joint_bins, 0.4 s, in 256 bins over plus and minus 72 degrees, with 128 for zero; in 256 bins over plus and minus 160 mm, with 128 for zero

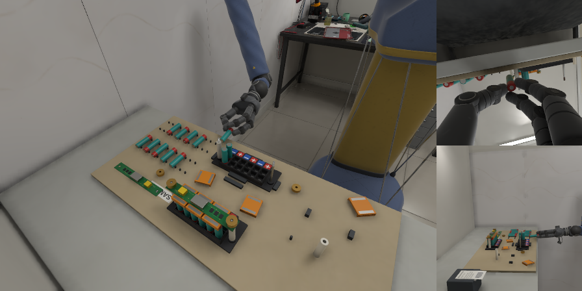R joints 47 82 -120 116 76 -16 -17, 592 -583 49, 100 -4 -6, 5 97 24, 2, tips 0 -14 176, 15 19 178, -15 3 175. Torso joints 713. Base. Camera 1147 -312 529, -64 -37 -67, -46 88 -5

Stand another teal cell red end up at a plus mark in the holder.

141 144 138 142 82 114 120 0 128 128 128 128 128 128 128 128 128 128 128 128 128
